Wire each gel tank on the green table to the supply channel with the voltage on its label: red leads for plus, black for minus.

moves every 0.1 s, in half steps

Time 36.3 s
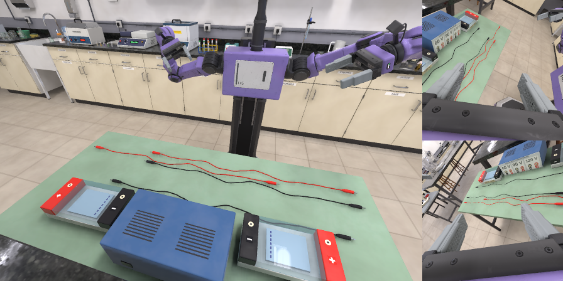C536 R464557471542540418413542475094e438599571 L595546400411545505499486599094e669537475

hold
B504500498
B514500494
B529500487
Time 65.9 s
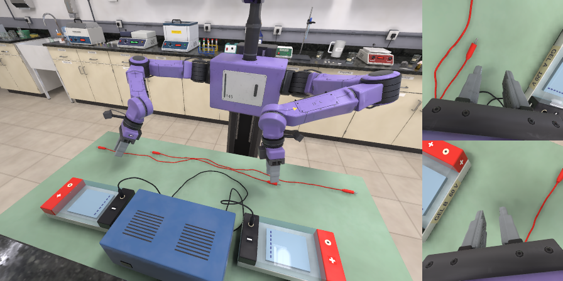C536 R405624395448582475457500590026e411566490 L555625365514597482500482402038e626551390

R379504599501548502500 L531516552507524445500
R381504598501548502512 L525520539507524445500e412478481
R381504598501548502500 L520528522507524445500e403490482
R388506593501546502500 L513530510509524449500e404500484
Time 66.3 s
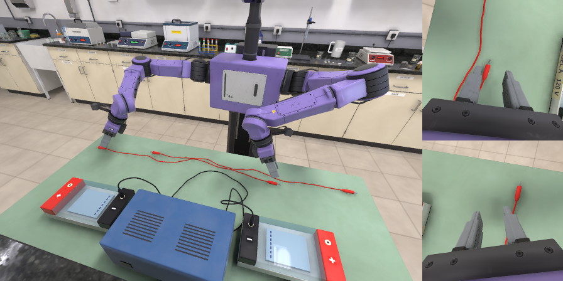C536 R381625414442582494489500599038e411568501 L560628375546587481477491403038e612546387

R407518579501546502500 L510526502506520458500e417502490
R434532559500546500500 L504518500505514470500e440504493
R465540535500538500500
R487536514500528500500
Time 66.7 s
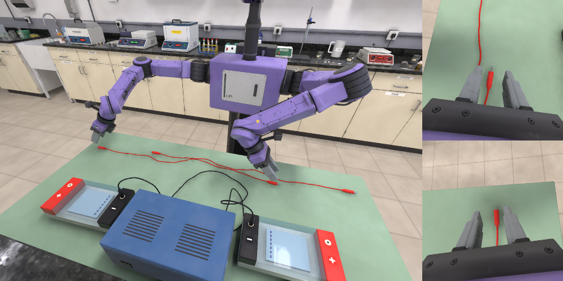C536 R368629426443582508514500599038e411570503 L561632375561576478467500406038e599547386

R500522504501516502500
R503510501
hold
hold
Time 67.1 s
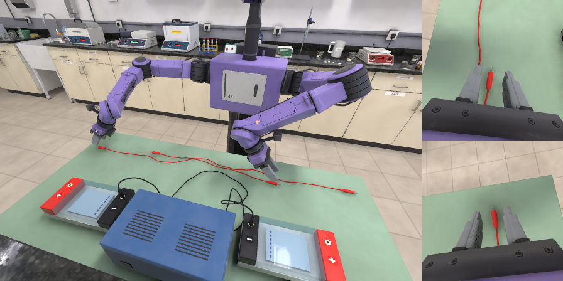C536 R367632427443581514524500597038e411569500 L561632375562576478467500406038e599547386

hold
R500508500500500500481 L502508499500500500481
R500518500 L502518499
R500532500 L502534499
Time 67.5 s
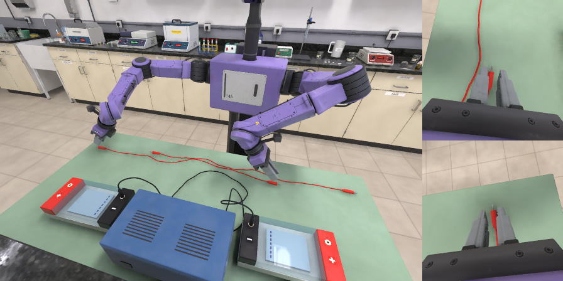C536 R367634427443581514524500597019e411570500 L562634375562576478467500406019e599548386

R500542500 L500542500
R500544500 L501544502
R500538500 L501536502
R500524500 L500526500e498520494
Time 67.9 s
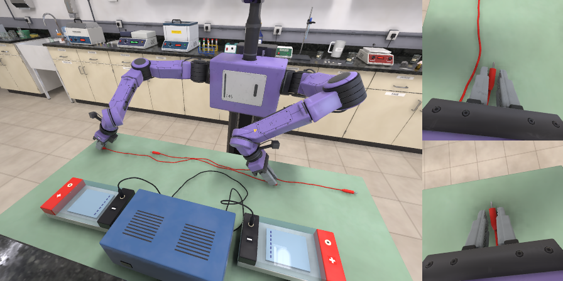C536 R367642427443581514524500597019e410571498 L562641375562576478467500406019e597552384

R502514499 L500516500500500500500e498516496
hold
R500502500
hold
R500502500499500498481 L500504500500500500481
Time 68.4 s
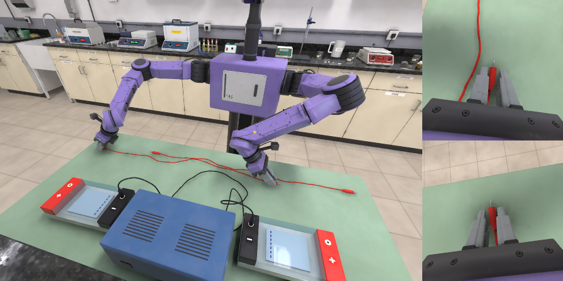C536 R367643427443581514524500597019e410571498 L562642375562576478467500406019e597554384

hold
hold
hold
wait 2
R499490498500498500500 L500492500501498506500
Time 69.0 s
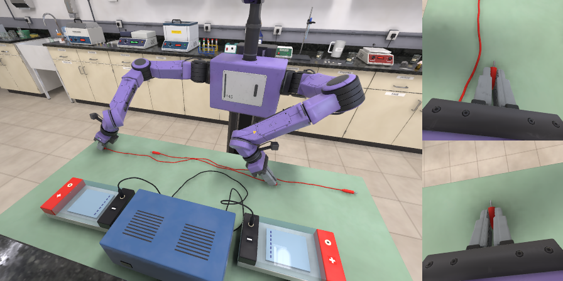C536 R367643427444581514524500597011e410571498 L562642375562575478467500406011e597554384

R501476497500494500500 L498480501498494516500
R505452496500486500500 L497456497497488528500
R514436492500480500500 L499438494494482537500e590474516
R540436476500472500500 L506436478495478544500
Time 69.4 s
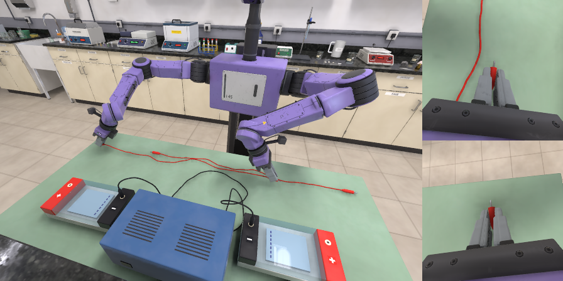C536 R369634426443582508515500599011e411570501 L561634374549585481475492403010e606550385

R570452459500466500500 L513448460494478548500
R601472442500458500500 L522464439494478548500
R620486429500456500500 L528472427494478546500
R631492425500454500500 L530476422494478546500
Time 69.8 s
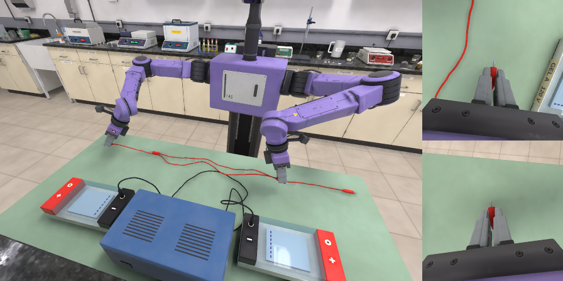C536 R387629415442581494489500599011e411569502 L565628364525595483493484402010e628552391

R634496426500454500500e500492454 L530476422494480546500
R635496425500452500500e501494452 L529476420494480546500
R635496425500452500500e505492439 L531476419494480546500
R635494425499452498500e509486433 L531474419494478546500
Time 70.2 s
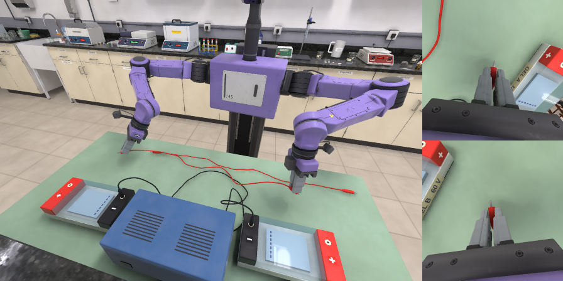C536 R411628402446581477461500592011e411567492 L570623349499598481510481402010e643559398

R635494425499452498500e513486427 L531472419492478547500
R636494427499452498500e517488423 L531472419492478547500
R636494427500452500500e523490416 L530470418492478547500
R636496427500452500500e529490414 L530470418494478546500
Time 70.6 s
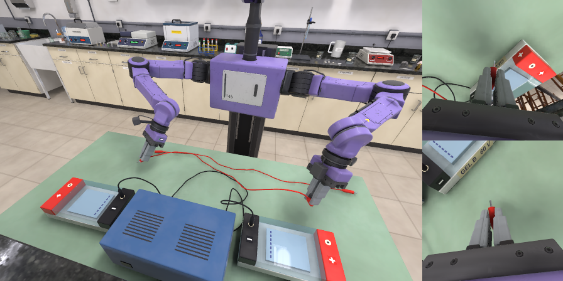C536 R435627388455581463436499577011e414564479 L575618335474593475529483406010e651564405

R631496425499454498500e532492417 L530470418494480546500
R616498425499456498500e530498428 L531474419494480546500
R597502426499458498500e530504437 L527478421492478547500
R569508427500460500500e525514450 L516496430493478549500
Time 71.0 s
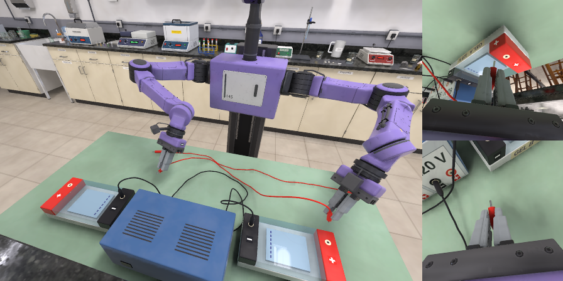C536 R456627375467582453417499556011e420564464 L581614320452581467545490411010e654567408

R542512426500464500500e520516461 L503514440493478549500
R514518425500466500500 L496526456493480540500
R494520424497470499500 L494526470495484530500
R484522426497472499500 L494516485
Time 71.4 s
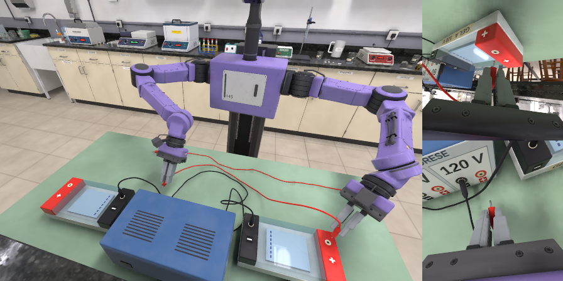C536 R459631362477582447408499538011e423567458 L581618312439567458556499417010e655570408

R480522432497474499500
R484518448498480501500
R485512465498486501500
R490506482
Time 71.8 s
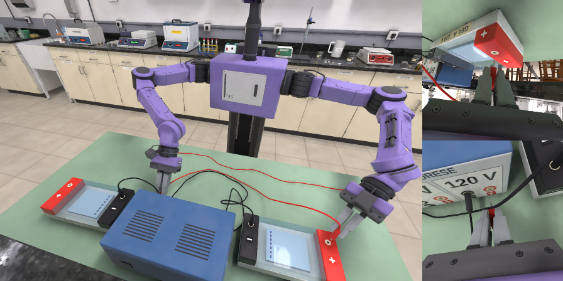C536 R457634353484581444404500527011e425569455 L580618312438566458556500417010e654570408

hold
hold
R497498499
hold
hold
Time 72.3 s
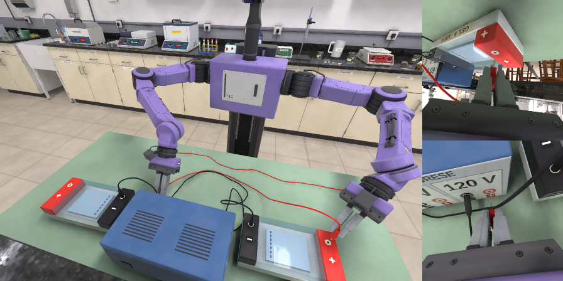C536 R457634352484581444404500527011e425569454 L580618312438566458556500417010e654570408

R499500498 L498502501
Re501508497 L498504501
R498500494 L498508501499500503500
R494500492502500499500 L498510501
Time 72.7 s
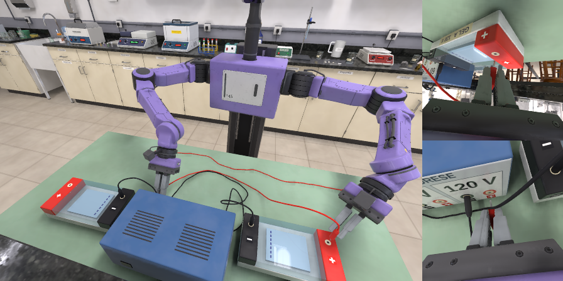C536 R456634352484581444404500527011e425570454 L580619312438566458556500417010e654570408

R493500490 L500512500
R495500489 L498512501
R497500488 L500512500
R497500488 L498512501
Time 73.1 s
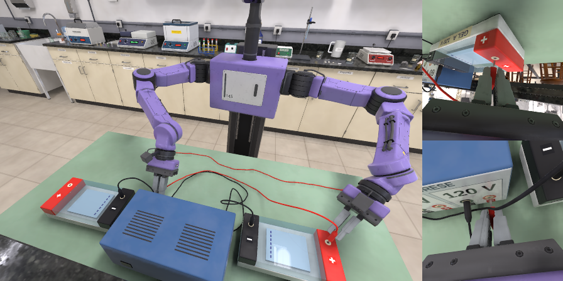C536 R455634349485582445404500527011e426570453 L580621312437565457556500417010e654570408

R497500488 L500514500
R495500489 L501514502
R495498489 L501514502
R496500486 L500518500
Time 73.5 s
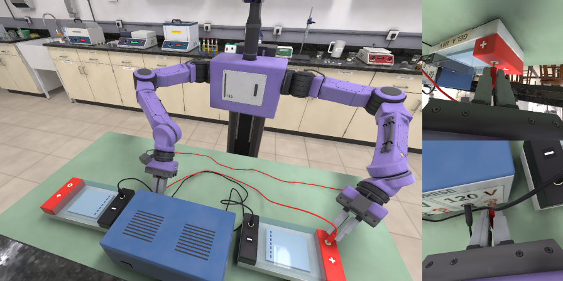C536 R455634348485582445404500526011e427570452 L580623312437565457556500417011e654571408

R496500484 L497518499
R496500486 L500520500
R495500487 L497520499
R494500485 L498522501
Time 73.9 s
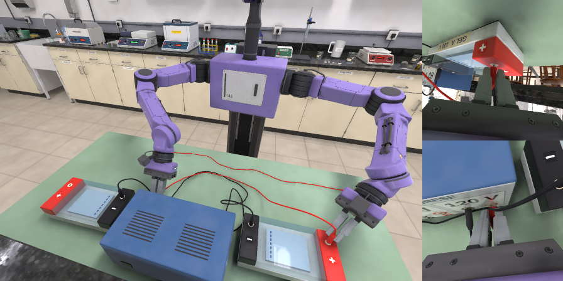C536 R455634346485582445404500526011e429570450 L580624312437564456557500418010e654571408

R494500481 L497526499
R493500479 L497530499
R492500477 L497534499
R492500477 L497536499
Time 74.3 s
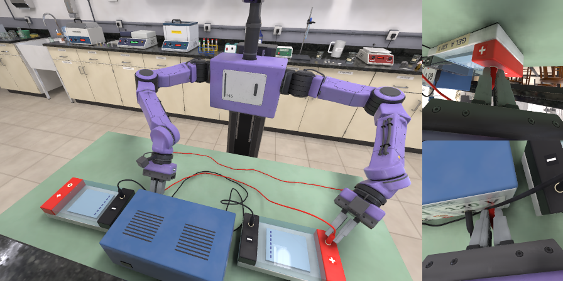C536 R454634345485583446404500526011e430571449 L580626312437563456557499418011e654572408

R493500479 L497534499
R492500477 L497532499
hold
hold
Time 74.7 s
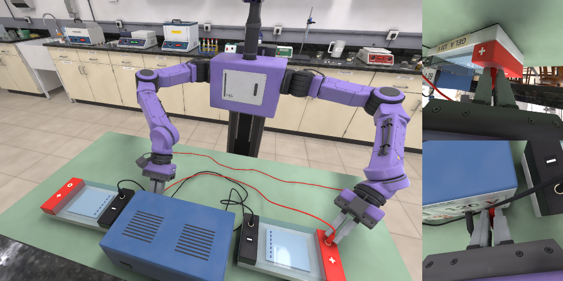C536 R454634345485583446404500526011e430571449 L580626312436563455557499418011e654572407

R494500481
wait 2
R495500487e495508504 L498522501
R497500493 L498512501e502502499
R497500497 L498508501
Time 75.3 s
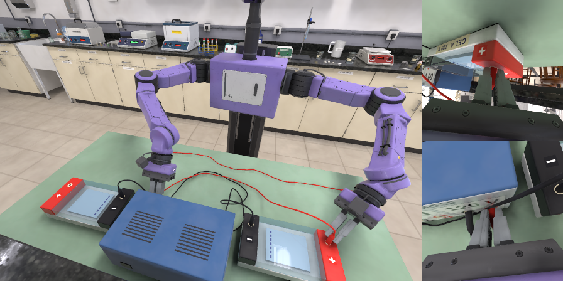C536 R454634345485582445404500526011e429571449 L580626312437564456557500418011e654572408

R497500499496500502515 L499504503505502496515
L499502503
hold
hold
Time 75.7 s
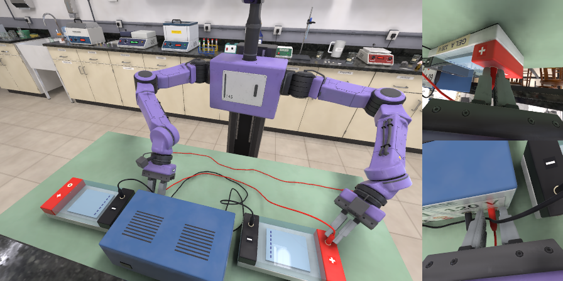C536 R454634344485582444404500526026e429572450 L580626312437565457556500417011e654572408

hold
hold
R500498500 L500498500
R501490506500502500500 L506492504501502497500
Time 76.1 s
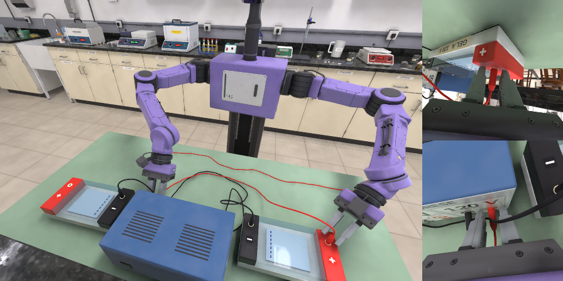C536 R454634344484582444404500526026e429572450 L580626313437566458556500417026e654572408

R503476512500504500500 L515482509500502496500
R504458524500510500500 L528468521502504488500
R504444540500516500500 L540458533504508483500
R494448563498526501500 L551464548505514472500
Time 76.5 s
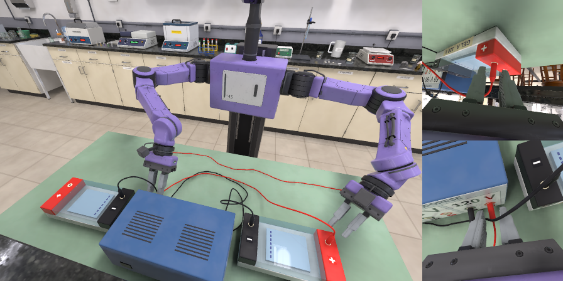C536 R454626349481581445406500533026e427568452 L585620317441571461553497415026e657571411

R486464584498534501500 L559480562506518463500
R475484604499542503500e467478551 L562498574507522456500
R471496615499546503500e468484553 L567510580509526449500
R467504623499550503500e472488551 L571516585510526446500
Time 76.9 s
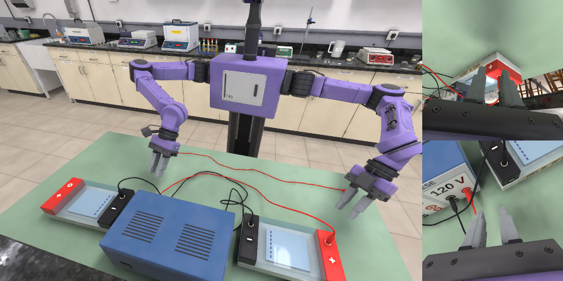C536 R451623365468580450415499552026e422563461 L595619328455584469541489410026e661571418

R466506625497552503500e475488550 L574518586511526443500
R466506625500552504500 L574518586511526443500
R466504625500552504500 L573518584511528443500
R467506627500552504500 L573516584511528443500
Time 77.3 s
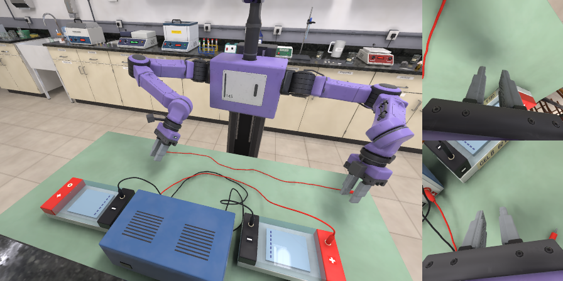C536 R444623390451579462438499579026e417560470 L609623345486597480518483403026e664573424

R467506627499552503512e483492551 L575514583511528443512
R470506628499552503500e487494547 L575512583511526443500
R470508624500554504500e488496542 L574512582511526443500
R475520604500556504500 L566516574511526443500
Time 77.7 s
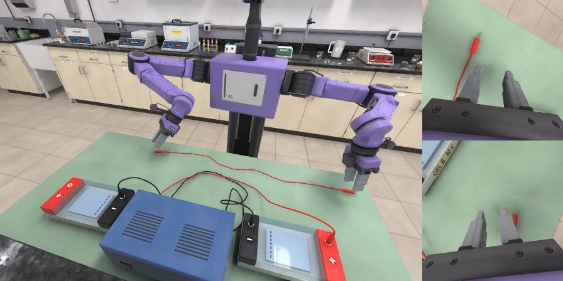C536 R439625412440577479466500594026e414559480 L623625360517598486497486401038e667576431

R480534580500556504500 L558522560511526443500
R488542549500548504500 L541532539511526445500
R493540525499538503500 L526536519511524450500
R499526507501522502500 L513532505509520459500
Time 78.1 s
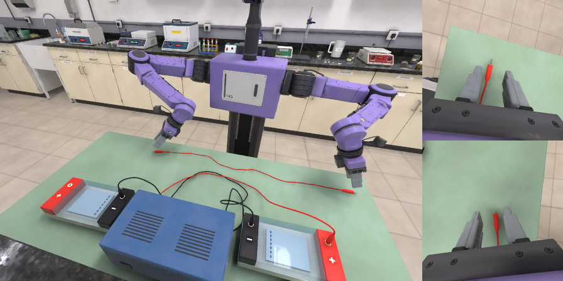C536 R437631421435576495493500600038e415557477 L630630366545588486478496402038e667576431

R499512503500512500500 L507524501505514472500
hold
hold
hold
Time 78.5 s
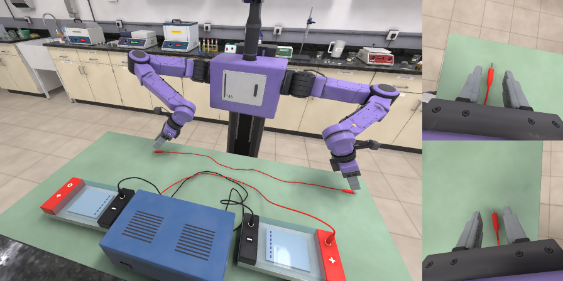C536 R437632421435576497496500600038e416557475 L630632366552584485474500403038e666575427

hold
hold
R500508500500500500481 L500508500502500499481
R500518500 L500518500
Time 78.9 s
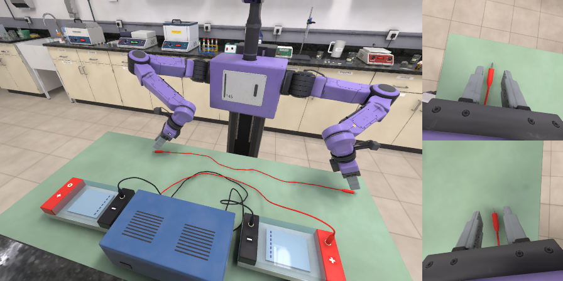C536 R437633421435576497496500600038e416557475 L630633366552584486474500403019e665575427

R502534499 L500534500
R502544499e502524484 L503544501499498498500
R502544499e502526484 L503544501
R500536500500498500500 L500536500
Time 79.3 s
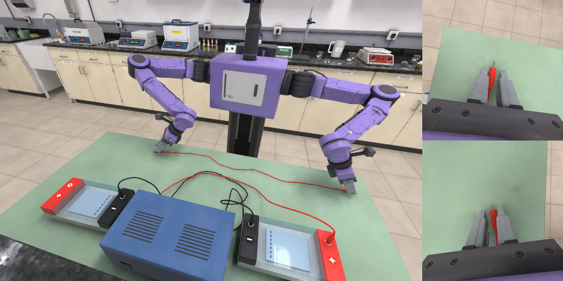C536 R437639421434576498496500600019e416561472 L631640366553583486475501403019e665575425

R500524500 L498524501
R501516502 L498516501
R500508500500500500500
hold
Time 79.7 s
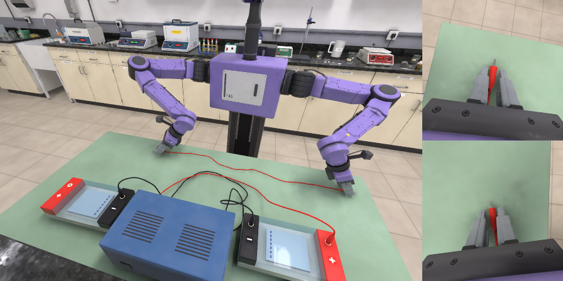C536 R437642421434575497496500600019e417562471 L630643366554583486475500403019e664575424

hold
hold
R500502500500500500481 L500504500501500502481
hold
hold
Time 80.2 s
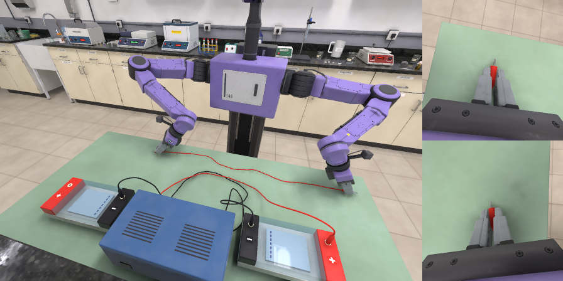C536 R437642421434575497496500600011e417562471 L630643366553584486475500403011e664575424

hold
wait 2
R501490497496504495500 L502492499500502500500
R501476497490510491500 L499478498500506500500
R500452496481520482500 L495452498500512500500
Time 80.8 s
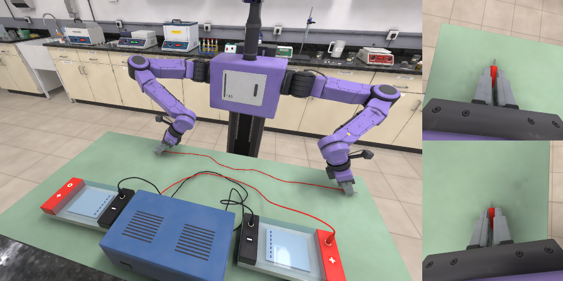C536 R437641420436577497498502600011e416561472 L630642366553584485473500404011e665575425

R496436495474528474500 L484436498500518500500
R481438482468532470500e479498578 L454438498500526500500
R466452467468534470500e483510568 L420454497502532499500
R448468450469534472500 L384472493501538497500
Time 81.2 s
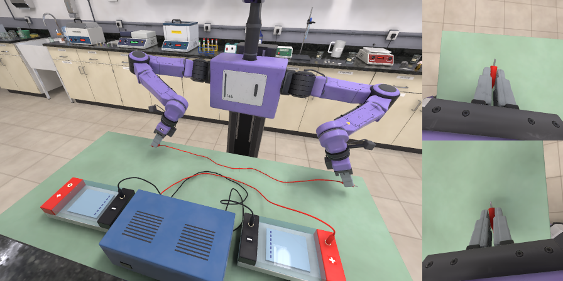C536 R435631418449586493518519596011e413560485 L623631366550584478460500408011e664574424

R440476441469532472500 L361486490500542500500
R437480438469532472500 L348494491500544500500e434476396
R437480438468532470500 L345496494501544502500e419478397
R437482440468532470500 L344496497501544502500e408482402
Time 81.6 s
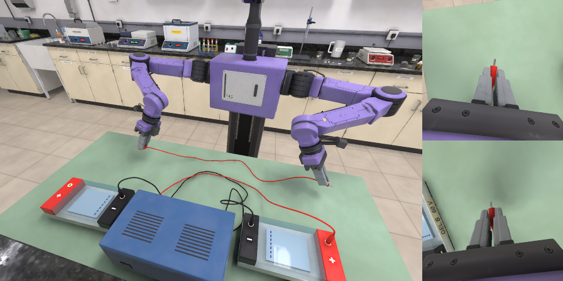C536 R424627407463592486542530585011e412562491 L598629364544583466437501422011e653570406

R437480438469530472500 L343496495501544502500e401484410
R437480438469532472500 L345496494501544502500e396488420
R436478436467532473500 L343496495501546502500e394492430
R436480436467532473500 L343496495499546503500e390498440
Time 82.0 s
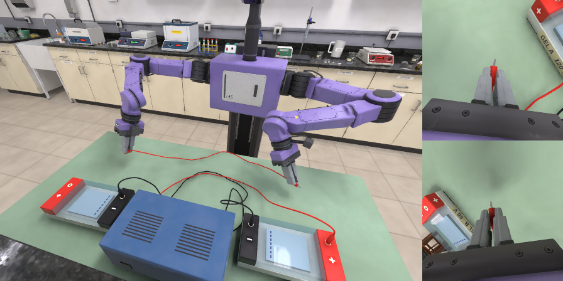C536 R412623396475593474564536568011e411564493 L570628363533583456419501442011e634567391

R436480436469532472500 L343494495499546503500e387502450
R436478436468532470500 L343494495499544503500e385506460
R436478436468532470500 L343496495501544502500e391516468
R436478436469532472500 L343496495501544502500e390520477
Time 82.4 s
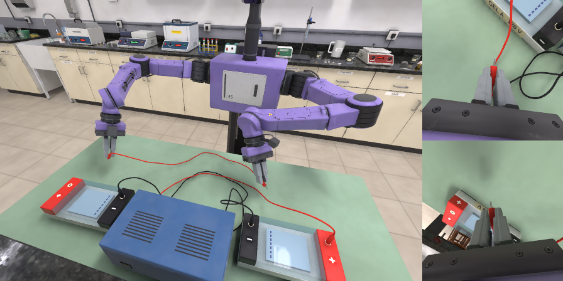C536 R402620386484591462580535549011e411564490 L546627362521583449407501463011e614568383

R436478436469532472500 L347496493499546503500e396526486
R436478436469532472500 L359500486499544503500e412528492
R435476434467532473500 L377504476499542503500
R436478436467532473500 L402508464499538503500
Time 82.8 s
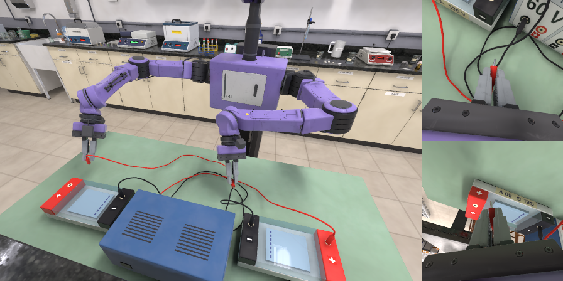C536 R389615373491583445594525523011e412565485 L517627360506584446400502492011e597572381

R440484436468532470500 L423512452499534503500e468534503
R451502441468534470500 L448518439499530503500e488538503
R466522445468534470500 L465524432499528503500
R481532456472530475500 L476524428499526503500
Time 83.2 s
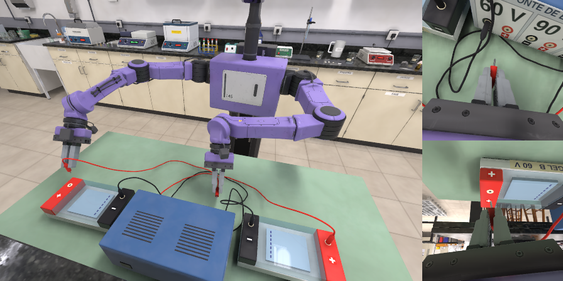C536 R379614362492572431600509499011e413568478 L505630351494584446401501512011e592578382

R491530469479522481500 L481524430498526501500
R499520483487512490500 L487518445500520500500
L492512460500514500500e498514501
L497506477
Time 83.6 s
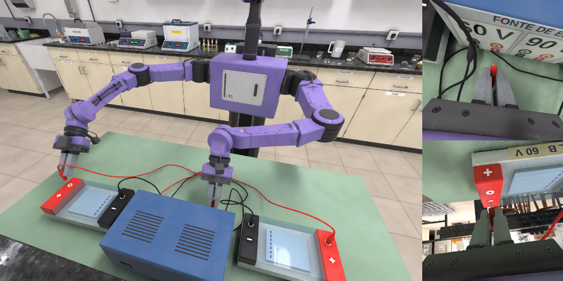C536 R377618358491566425599501488011e414571477 L502634341487584447403501524011e592580382

hold
hold
hold
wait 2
R500502500 L501500497
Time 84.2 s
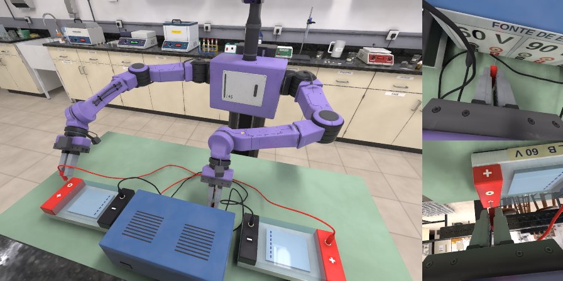C536 R378618358491566425599501489011e414571477 L502634340487584447403501525011e592581382

R500504500499500498500 L500498496
R500508500 L499498492499500503500
R502510499 L498498490
R502512499 L499498487
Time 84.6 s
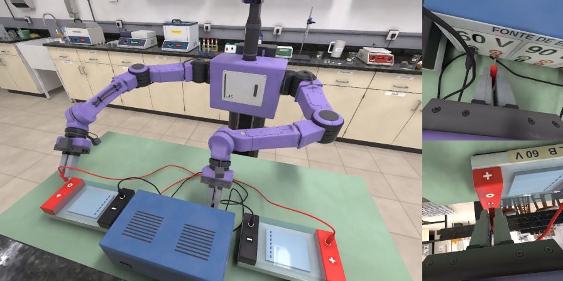C536 R378620358491566425599500489011e414572476 L502634338486583447403500525011e592581382

R503514501 L498500486
R501514502 L497498488
R500512500 L497500488
R498512501 L497498488
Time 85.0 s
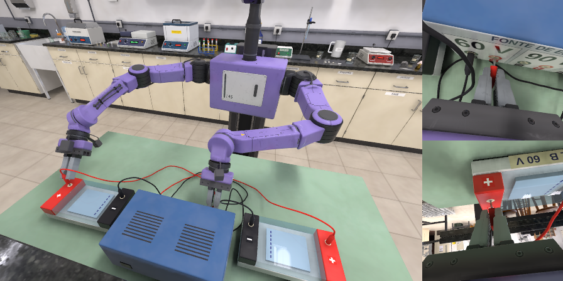C536 R378622358491566425599500488011e414572476 L501634336486583447403500525011e591581382

R500512500 L497500488
R500514500 L498500490
R500514500 L497500488
R500518500 L498500486
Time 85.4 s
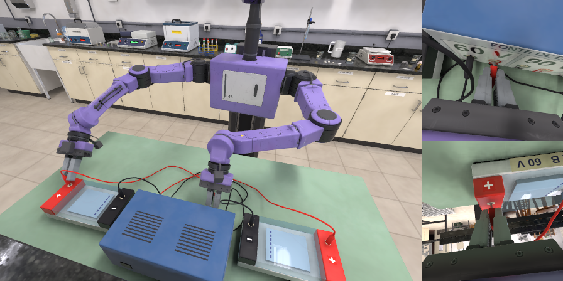C536 R378624358491565424599500488011e414573476 L501634335486584447403500526010e590581382

R500520500 L497500484
R500524500 L497500484
R500524500 L497500482
R500528500 L496500480
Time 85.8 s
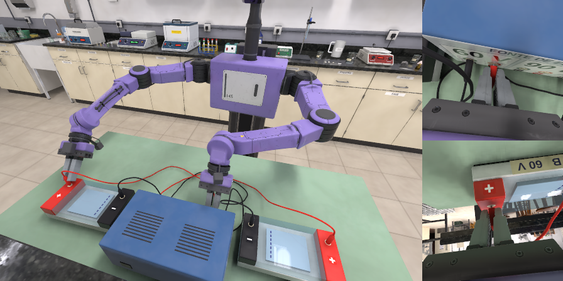C536 R378625358491564423599500488011e414574476 L500634333485584448403499526010e589581382

R500530500 L494500476e494508502
R499534498 L494502476
R499536498 L495502478
R499538498 L495502478
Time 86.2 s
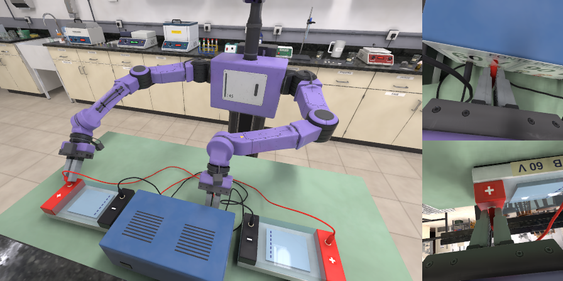C536 R378626359490563423599500488011e414574476 L500633333486584448403499526011e588582383

hold
R501532497
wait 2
R501520497 L497500484
R500512500e499502498 L501500491
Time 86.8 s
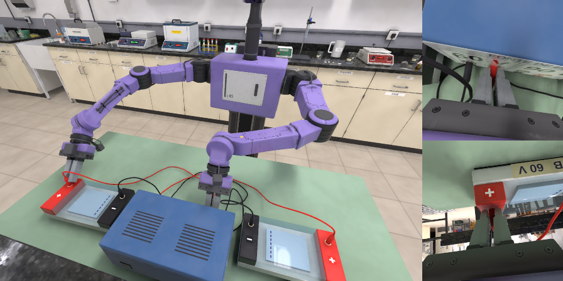C536 R378626359490563423599500488011e414575476 L500634333486584448403500526011e588582383

R500506500e500504504 L502498495
R501502502506500498515e500500504 L501498497496500500515
L501498497
hold
